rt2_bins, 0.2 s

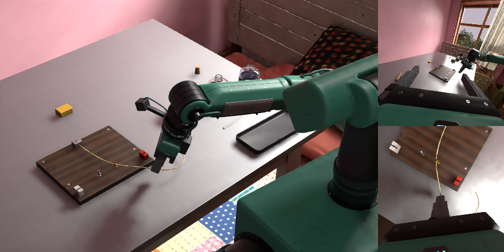R 573 32 853, 24 25 -94, 71 -70 -1, 0. L 504 482 1060, 60 -79 -7, -80 -60 -1, 110. Camera -371 637 1834, 64 -47 -61, -58 -81 1

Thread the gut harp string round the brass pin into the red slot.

0 128 128 128 127 128 128 255 128 128 128 128 128 128 0
